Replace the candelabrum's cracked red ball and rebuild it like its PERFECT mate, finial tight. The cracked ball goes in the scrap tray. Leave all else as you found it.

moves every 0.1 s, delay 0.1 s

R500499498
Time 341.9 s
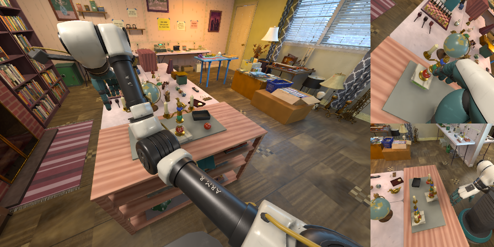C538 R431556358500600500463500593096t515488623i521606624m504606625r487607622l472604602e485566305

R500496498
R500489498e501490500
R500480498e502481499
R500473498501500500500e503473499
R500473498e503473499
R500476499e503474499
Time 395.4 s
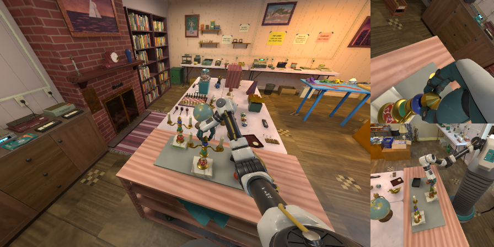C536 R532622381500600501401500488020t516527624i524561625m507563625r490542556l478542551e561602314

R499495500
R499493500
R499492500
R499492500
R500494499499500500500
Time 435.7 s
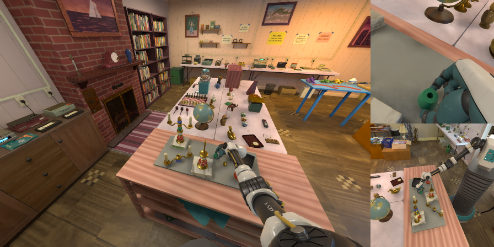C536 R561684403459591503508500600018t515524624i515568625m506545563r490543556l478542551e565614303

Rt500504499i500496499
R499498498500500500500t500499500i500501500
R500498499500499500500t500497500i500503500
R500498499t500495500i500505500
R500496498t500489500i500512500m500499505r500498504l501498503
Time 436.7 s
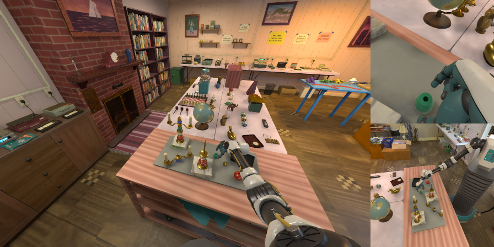C536 R561672400460592503507500600044t515507624i515587626m506544572r490541562l478540556e573617294

R470460468500495501500r500500502
R466459466500495501500r500500502
R466460467500495501500r500500502l500500501
R472467473500496500500l500500501
R479476480500496500500r500499501
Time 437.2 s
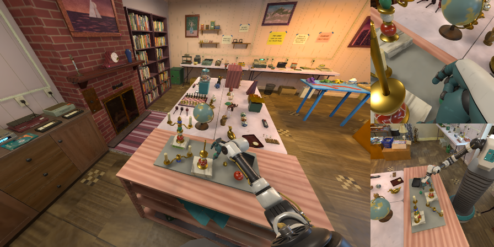C536 R547655386460591500500500600048t515504624i515589625m506544574r490541565l478540558e582619283

R488486489
R495493496l501500501
hold
Rl501499501
hold
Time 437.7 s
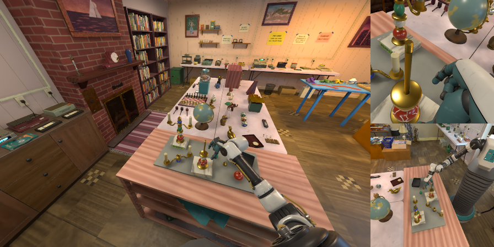C536 R543650382460591499497500600048t515504624i515589625m506544574r490540566l479540559e584619280

hold
hold
R498499499
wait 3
R484501499
R471504499t500507500i500495500
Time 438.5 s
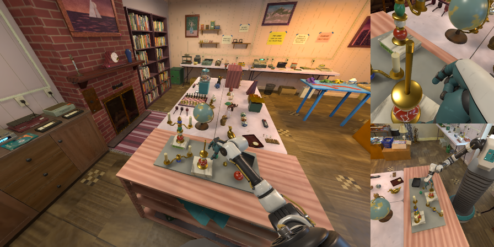C536 R543651382460591499497500600048t515504624i515589625m506544574r490540566l479539560e584619281

R470504500t500513500i500489500
R481502500i500489500
R491500499t500511500i500489500
Rt500497500i500488500
hold
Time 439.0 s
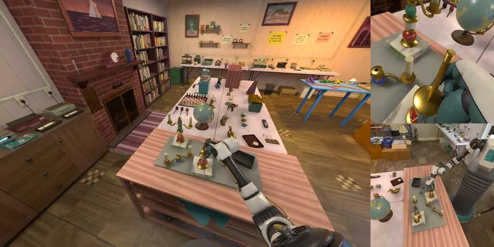C536 R533652382460591499497500600031t514515624i515577626m506544574r490540566l479539560e573625281

Rt501505500i501494499l500500499
R499499499t501514499i502489498m500500497r500500497l500500498
Rt501519498i502485496l501500497
Rm500500497r500500497
Rt501519497i502481496m500500497r500500497l501501497
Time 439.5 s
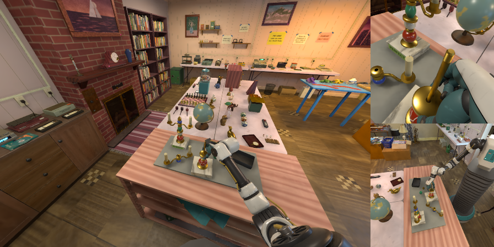C536 R533653382460591499497500600030t515514625i515574625m506544571r490540563l479539557e573626281

Rm500500497r500500497
Rm500500497r500500497l500500498
Ri502482496m500500497r500500497l500500498
R499491499
R500478499m500500497r500501498l500501498
R499461500
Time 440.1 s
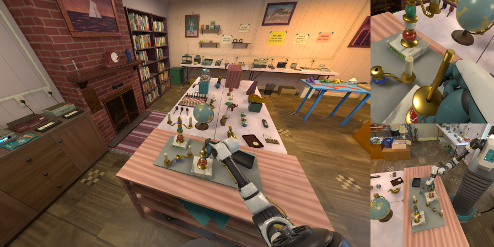C536 R533652382460591499497500600030t515514624i515574626m506544566r490540559l479540554e573625281

R499447499500500500500
R499440499i503481496m500501498r499501498l500501499
R500438499
R500444500
R501453500r500502499l500501499
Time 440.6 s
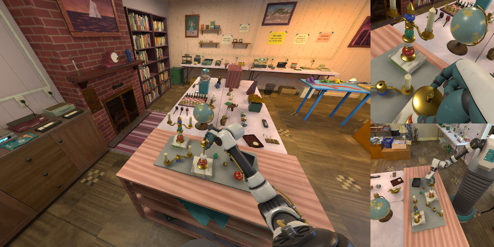C536 R533625382460591499497500600030t515514624i515574626m506545563r490541557l478541552e580616291

R505472502
R511491505500501500500
R520512509500502500500
R527528512500502500500
R532539514500502500500
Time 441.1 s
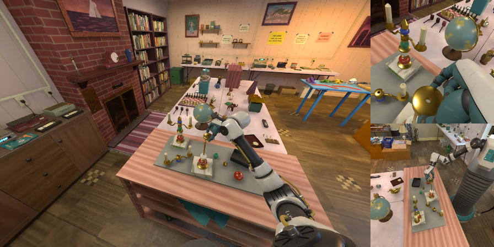C536 R538618384460591499499500600030t515514624i516574626m506545563r490543556l478542551e584611293

R534542515500503500500
R534542516500503500500
R534542516501503500500t503519497i502482496
R534541516501503500500
R534541517501503500500
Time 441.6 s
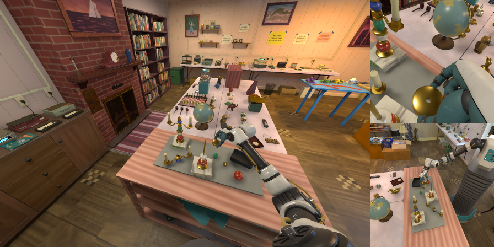C536 R554639393459591501503501600030t515514624i516574626m506545563r490543556l478542551e588611289

R532539517500503500500
R528536517500503500500
R521532515501503499500
R511530511
R502528506
